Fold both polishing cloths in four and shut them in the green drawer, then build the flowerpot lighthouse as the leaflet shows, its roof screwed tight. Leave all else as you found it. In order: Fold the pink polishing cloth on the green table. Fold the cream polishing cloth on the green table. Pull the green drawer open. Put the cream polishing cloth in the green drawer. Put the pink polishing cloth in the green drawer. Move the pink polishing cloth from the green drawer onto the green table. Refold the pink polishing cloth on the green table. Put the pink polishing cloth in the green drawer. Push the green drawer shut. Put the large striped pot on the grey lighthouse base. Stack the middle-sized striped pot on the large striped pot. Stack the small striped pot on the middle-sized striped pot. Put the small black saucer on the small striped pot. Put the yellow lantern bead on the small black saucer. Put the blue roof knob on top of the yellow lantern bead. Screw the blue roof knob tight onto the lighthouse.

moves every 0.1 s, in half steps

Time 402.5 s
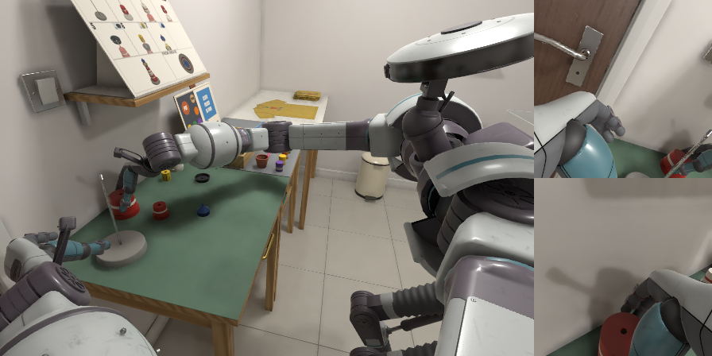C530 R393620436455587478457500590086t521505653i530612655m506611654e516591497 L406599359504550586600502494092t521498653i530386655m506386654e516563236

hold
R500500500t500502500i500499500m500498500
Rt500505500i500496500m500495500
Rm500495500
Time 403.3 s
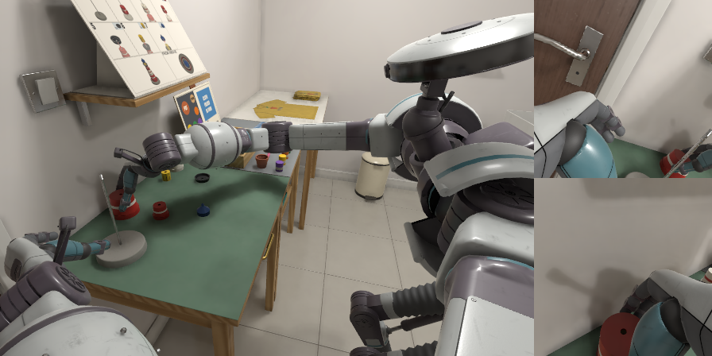C530 R393620436455587478457500590071t521512653i530604655m506603655e516591497 L407599359504550587600502494092t521498653i530386655m506386654e516563236

Rt500504500i500495500m500501500
Rt500504500i500495500m500502500
Rt500499500i500495500
Rt500503500i500498500m500498500
Rt501514499i500491499m500494499
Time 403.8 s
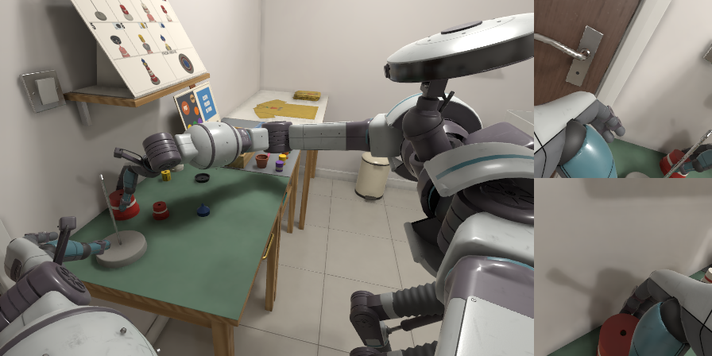C530 R393620436455587478457500590067t521514653i530600655m506603654e516591497 L407599359504550587600502494092t521498653i530386655m506386654e516563236

Rt502525497i500486498m500491499
Rt502528496i500483498m500491499
Rt502528495i499481497m500490498
Rt502528495m500489498
hold
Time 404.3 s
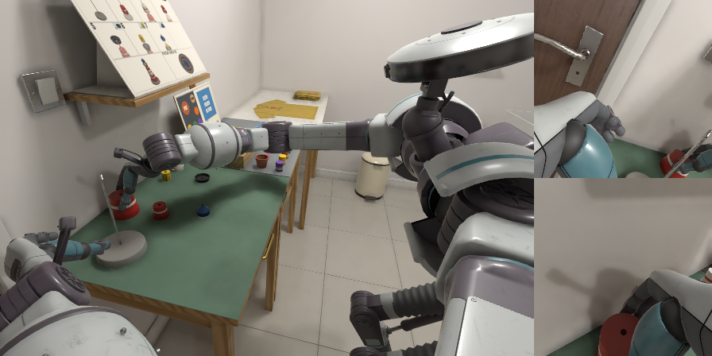C530 R393620436455587478457500590063t522517653i530599654m505600654e516591497 L407599359504550587600502494092t521498653i530386655m506386654e516563236

hold
R505478497500498500500
R512452489500496500500
R527428475500494500500e498470509
